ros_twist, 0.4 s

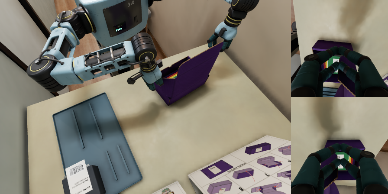R 448 -89 175, 2 17 -99, -100 9 0, 0, tips 19 -5 131, 19 8 131, -19 8 131, -19 -4 130. L 479 265 176, -1 -17 -99, 100 2 -1, 0, tips 19 4 131, 19 -9 131, -19 -5 129, -19 4 130. Base. Camera 716 -313 706, -40 26 -88, 60 80 -3

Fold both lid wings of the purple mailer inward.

right_twist: {linear: {x: -0.017, y: 0.067, z: 0.000}, angular: {x: 0.00, y: 0.00, z: 0.00}}
right_gripper: {position: 0.000}
right_thumb: {thumb_x: 0.000, thumb_y: 0.000, thumb_z: 0.000}
right_index: {index_x: 0.000, index_y: 0.000, index_z: 0.000}
right_middle: {middle_x: 0.000, middle_y: 0.000, middle_z: 0.000}
right_ring: {ring_x: 0.000, ring_y: -0.003, ring_z: 0.000}
left_twist: {linear: {x: -0.031, y: -0.061, z: -0.002}, angular: {x: 0.00, y: 0.00, z: 0.00}}
left_gripper: {position: 0.000}
left_thumb: {thumb_x: 0.000, thumb_y: 0.005, thumb_z: 0.001}
left_index: {index_x: 0.000, index_y: 0.000, index_z: 0.000}
left_middle: {middle_x: 0.000, middle_y: -0.006, middle_z: 0.002}
left_ring: {ring_x: 0.000, ring_y: 0.008, ring_z: 0.001}
cmd_vel: {linear: {x: 0.000, y: 0.000}, angular: {z: 0.000}}
